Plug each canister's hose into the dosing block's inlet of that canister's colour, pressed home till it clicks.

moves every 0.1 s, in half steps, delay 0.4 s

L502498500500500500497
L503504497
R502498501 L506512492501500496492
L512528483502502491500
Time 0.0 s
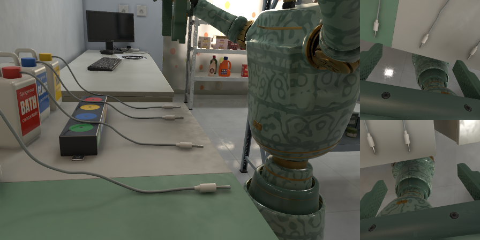C519 R501515507500600500476500597110e510477577 L498507403500600500477500597110e560474372

L518546471503504487488e510518483
L525564459504504483500e516518480
L531576449505504478488e519522477
L534582444505504478500
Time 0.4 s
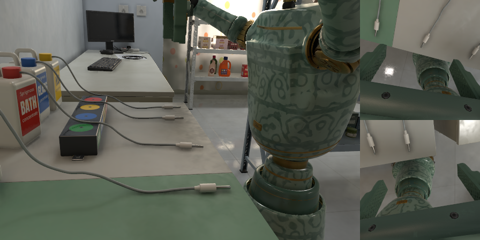C519 R501515507500600500476500597110e510477577 L499509401502600500477500597099e561474372

L533586442504506476488
L533588442504506474500
R500500500 L533586442504504474488
L535582442503504477500
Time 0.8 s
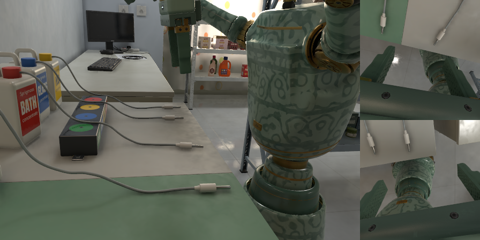C519 R501515507500600500476500597110e510477577 L504524392516599503480500598075e563479367

L536584444503506477491
L530576447503506479500
L524562457502504483500
L519544469499502488500
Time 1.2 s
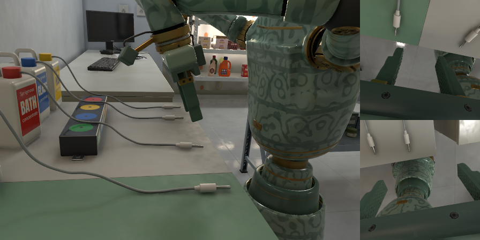C519 R501515507500600500476500597110e510477577 L511543379535594506484499599051e564488363

L514530480500502492500
L506514490
L503504497500500498497
hold
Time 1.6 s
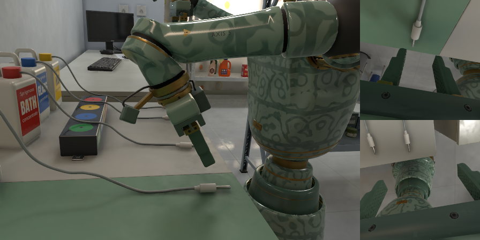C519 R501515507500600500476500597110e510477577 L518559368549587507488499599042e563497362

hold
L500498500
hold
hold
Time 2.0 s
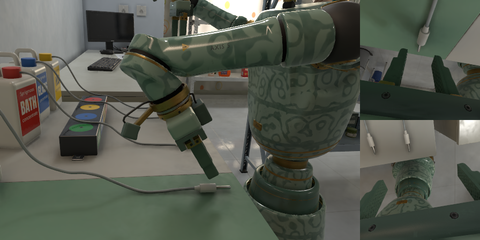C519 R501515507500600500476500597110e510477577 L519562366551585507488500599039e562500362

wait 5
L500510502
L498522500
L498534500
L498540500500502500500
L500536500
L500526500
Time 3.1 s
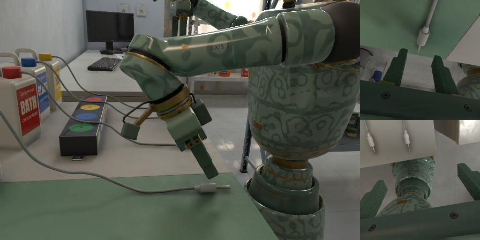C519 R501515507500600500476500597110e510477577 L519563366551586506488500599039e561500362

L500512500
hold
hold
L500498502498500500461
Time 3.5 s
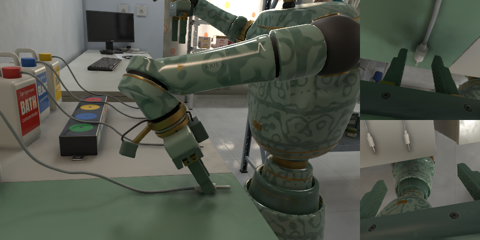C519 R501515507500600500476500597110e510477577 L518571366552585506489500599039e560506363

hold
hold
hold
hold
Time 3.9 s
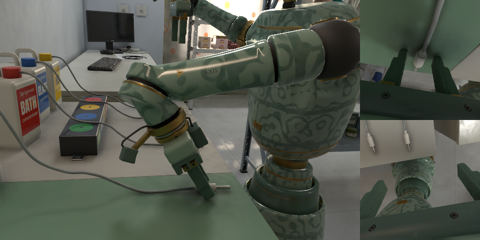C519 R501515507500600500476500597110e510477577 L518572366552585506489500599039e560506363

hold
L500488500501500504500
L496476501500500508500
L490462502498500517500
L482450509497500523500
L468448520497498530500
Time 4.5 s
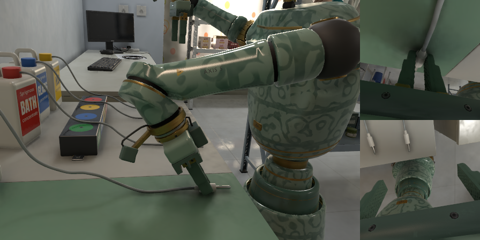C519 R501515507500600500476500597110e510477577 L518572366551586505489500599015e560506363

L456456529496498534500
L447468536496498536500
L442476541497498538500
L439480546495500540500
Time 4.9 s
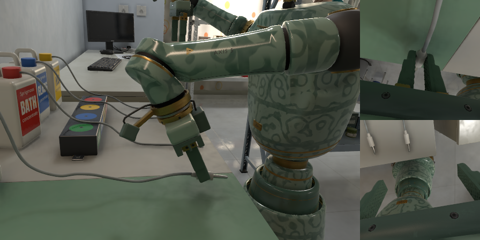C519 R501515507500600500476500597110e510477577 L515564367541591504489500599015e564502360

L441480545495500538500
L439480546495498538500
L439480546495498540500
L439478544495498540500
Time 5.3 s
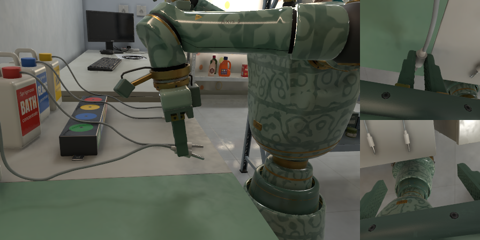C519 R501515507500600500476500597110e510477577 L504557375515599502487500599015e567500359

L441478543495498538500
L441478545493498539500
L439478544493500539500
L438480542493500539500
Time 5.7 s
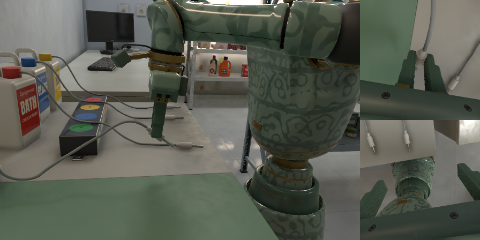C519 R501515507500600500476500597110e510477577 L491552385486599498486500599015e566500359

L438482542494498541500
L438486540494498541500
L437490536493498539500
L433496531493498539500
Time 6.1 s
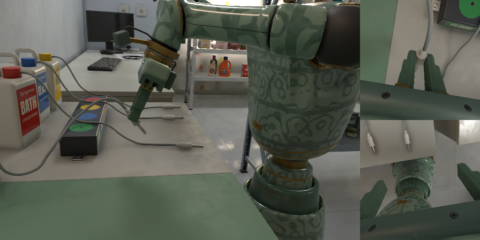C519 R501515507500600500476500597110e510477577 L477548394458591493485500599015e563501361

L435502528493498537500
L442506523494500534500
L453508518495500528500
L467506510495500520500
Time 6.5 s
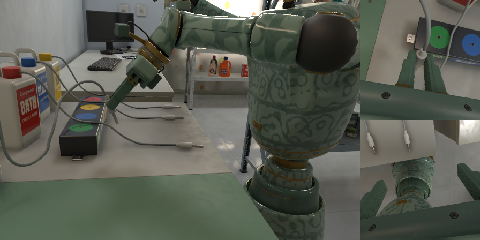C519 R501515507500600500476500597110e510477577 L463544403434574489483500599015e557505365

L481504507497500513500
L492504502
hold
hold
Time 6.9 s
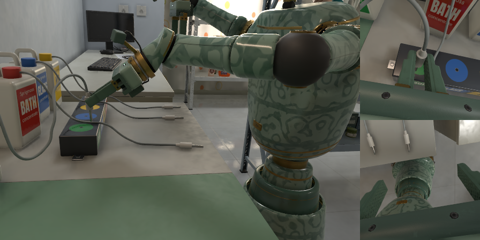C519 R501515507500600500476500597110e510477577 L451545408418556486483499599015e551512369

hold
hold
L494506501
L488512503
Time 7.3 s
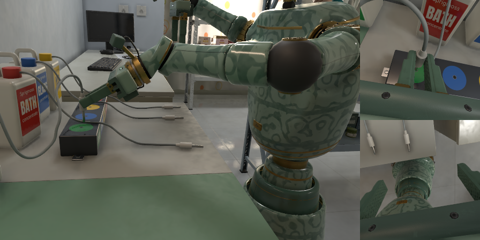C519 R501515507500600500476500597110e510477577 L448546409415551485483500599015e550514371

L492518502
L498522499
L500528500
L502532501
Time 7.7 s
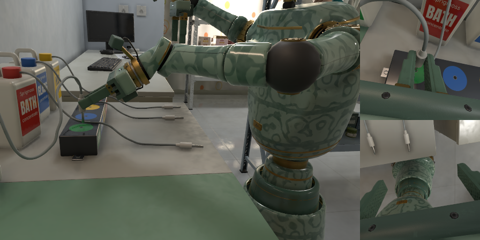C519 R501515507500600500476500597110e510477577 L447547410415551486483500599015e549514371

L502536500498500500500
L502540500
L502542500
L500550500e497514505
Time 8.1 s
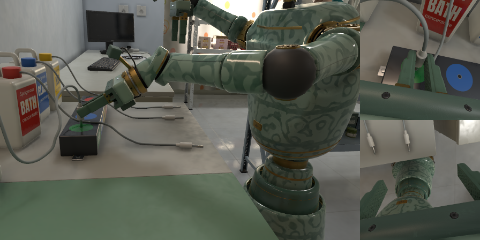C519 R501515507500600500476500597110e510477577 L446552410415551485483500599015e549517372

L502542500e495506503
hold
hold
hold
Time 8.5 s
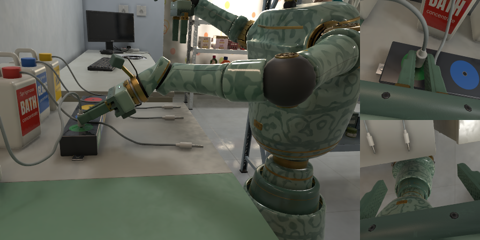C519 R502515507500600500476500597110e510477577 L446557410414548485483500598015e549521373

L502524500
L502516500
L502506500
L502498500
L502496500
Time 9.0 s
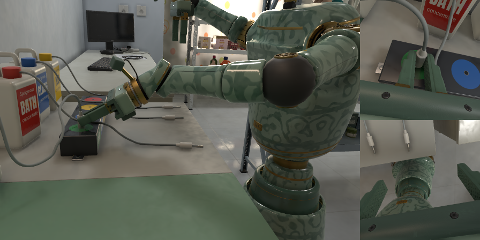C519 R502515507500600500476500597110e510477577 L446557410413547485483500598015e549521372

hold
hold
hold
L502496501500498500526
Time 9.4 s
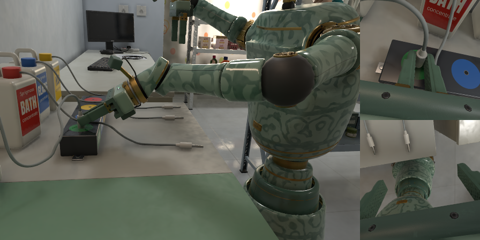C519 R501515507500600500476500597110e510477577 L446557410415550485483500599015e549520372

hold
L502500501500500498500
hold
hold
hold
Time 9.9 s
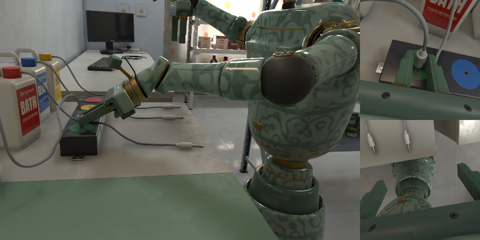C519 R501515507500600500476500597110e510477577 L446556409415550485482500598036e549520372

L511494501501500496500
L519490503502500491500
L534482506502500485500
L547478507503500479500
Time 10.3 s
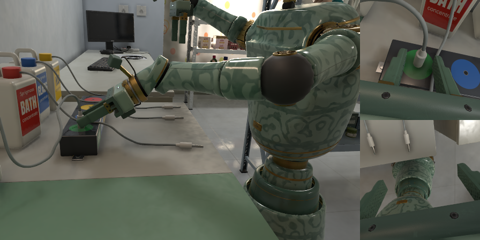C519 R501515507500600500476500597110e510477577 L446556410415551485482500598041e549520372

L553480507505502472500e511456487
L556484509508504465500
L555490507507504461500
L551496506507504461500
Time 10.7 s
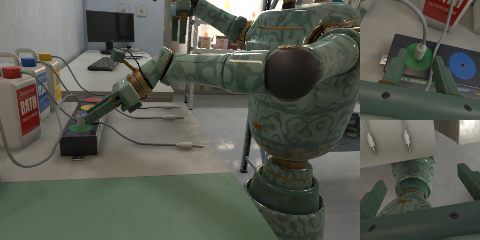C519 R501515507500600500476500597110e510477577 L451554410420558486483500598041e550517371

L548498505507506461500
L548498503505506460500
L550498502505506460500
L550500504505506460500
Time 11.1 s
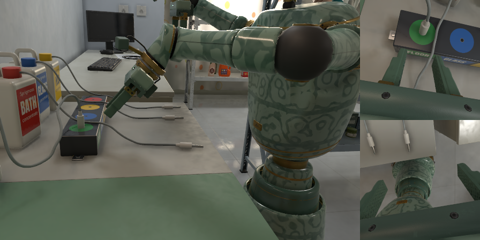C519 R501515507500600500476500597110e510477577 L463551412436577491485500599041e552508369

L550502504505506462500
L550502504503504460500
L550502504503504460500
L552506504503506460500
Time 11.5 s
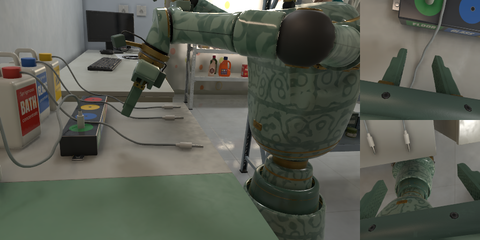C519 R501515507500600500476500597110e510477577 L474551412460592496490500599041e552503369

L552508502503506462500
L551510500501506463500
L552512502501506461500
L552516504501504461500
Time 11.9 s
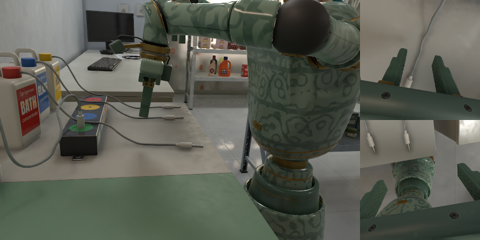C519 R501515507500600500476500597110e510477577 L484552413488599499494500600041e550499371

L552520502501504463500
L554522501499506463500
L548524501500504467500
L539522501500504473500
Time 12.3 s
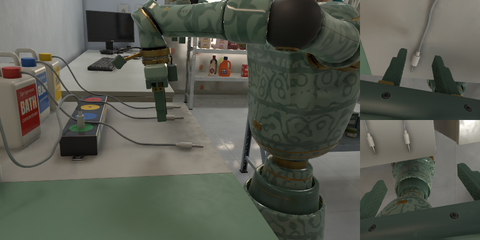C519 R501515507500600500476500597110e510477577 L496555413517598500499500600041e548497374

L529518501500504482500
L517512502500502490500
L508506500
L502500500500500498500
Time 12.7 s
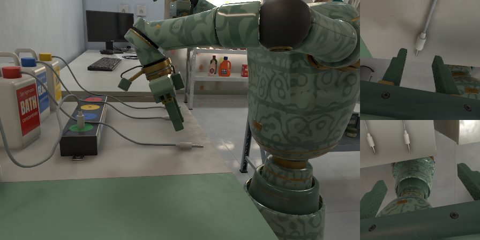C519 R501515507500600500476500597110e510477577 L506560414542591499502500600041e545497377

hold
hold
L502510500
L502522500
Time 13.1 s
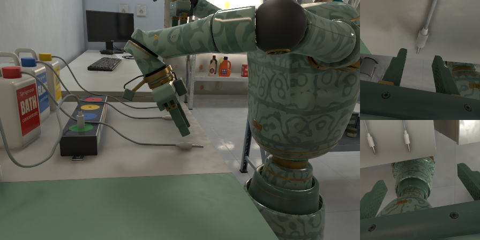C519 R501515507500600500476500597110e510477577 L510562414548588498504500600041e544498378

L500534500500502500500
L500540498
L500534500
L502524500
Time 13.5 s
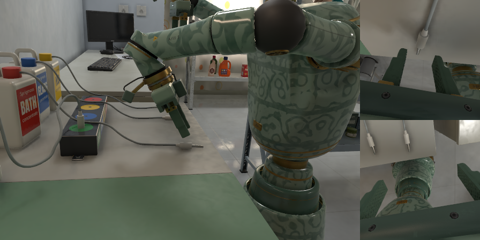C519 R501515507500600500476500597110e510477577 L510564414549587498504500600041e543499378

L502512500
hold
hold
L500498502500500500460
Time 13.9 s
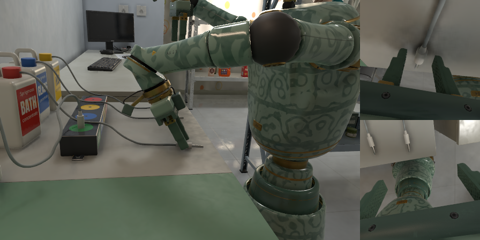C519 R501515507500600500476500597110e510477577 L509571414549587498505500600041e542504378

hold
hold
hold
hold
hold
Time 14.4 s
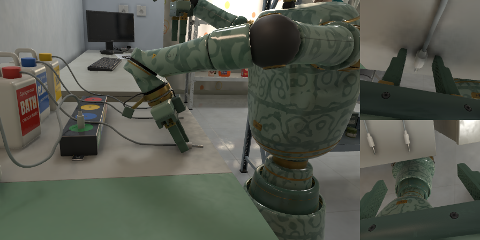C519 R501515507500600500476500597110e510477577 L509572414549587498505500600032e542505378

L500490500501500504500
L498480500500500508500
L491464504499500515500
L484452510501500520500
L472448521502498526500
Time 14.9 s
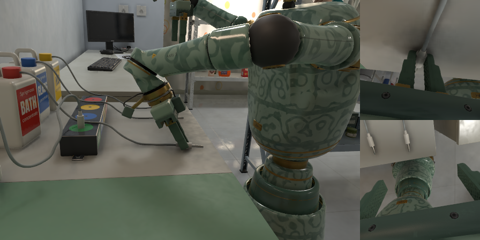C519 R501515507500600500476500597110e510477577 L509572414548587498505500600014e542505378

L461454534501496531500
L449466545500496535500
L443476553501496537500
L442480557501494537500
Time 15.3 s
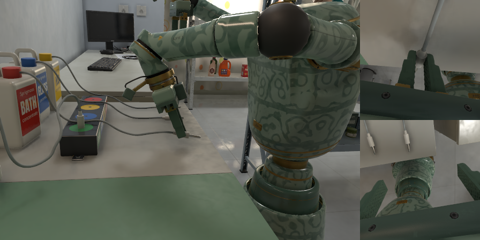C519 R501515507500600500476500597110e510477577 L506564415537593498504500600014e545501376

L442480557501494537500
L442480557499494537500
L442480557498494535500
L442480557499494537500
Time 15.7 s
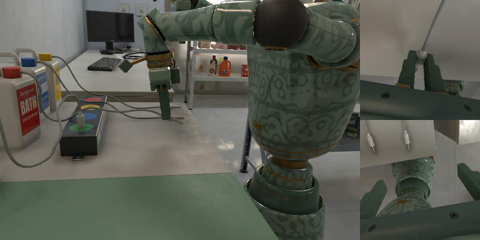C519 R501515507500600500476500597110e510477577 L495557425512599500501500600014e544497378

L440480556499496537500
L442478556499496537500
L442478556497494538500
L442478556497494538500
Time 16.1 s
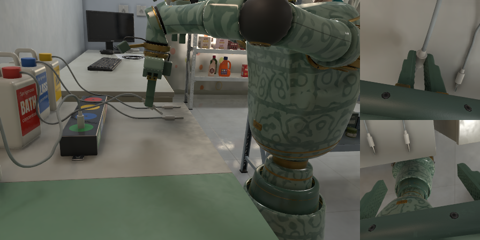C519 R501515507500600500476500597110e510477577 L482553438485599499496500600014e539496384

L442478556497494538500
L441480554497494538500
L440484550495496538500
L439488546495496536500
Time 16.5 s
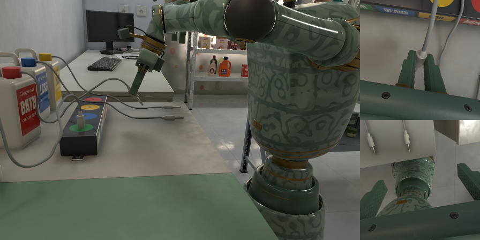C519 R501515507500600500476500597110e510477577 L469548450459591496492500600014e534495392

L438492542495494536500
L440498540495494536500
L441502535495496536500
L447504527494496532500
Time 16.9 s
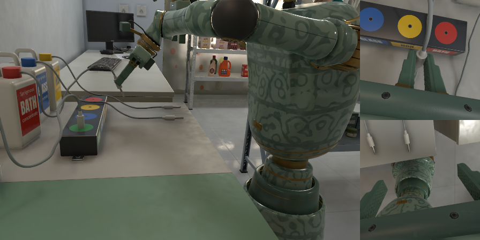C519 R501515507500600500476500597110e510477577 L456544462436577492488500599014e529496403

L458506521494498526500
L472506511496498517500
L483504506499498511500
L492502500
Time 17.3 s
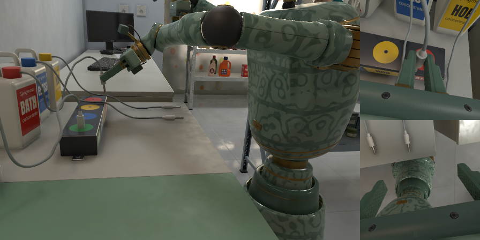C519 R501515507500600500476500597110e510477577 L443544470419558487484500599014e526501415

L498502500
hold
hold
hold
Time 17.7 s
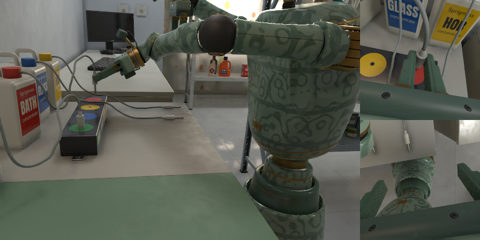C519 R501515507500600500476500597110e510477577 L437545473414548485482500598014e524505422

hold
L497508497
L495518495
L495522497
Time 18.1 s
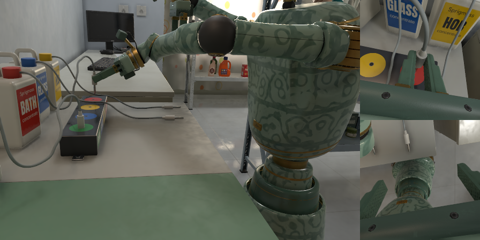C519 R501515507500600500476500597110e510477577 L437545473414548485482500598014e524505423

L498524499
L500528500
L502532500
L502536500
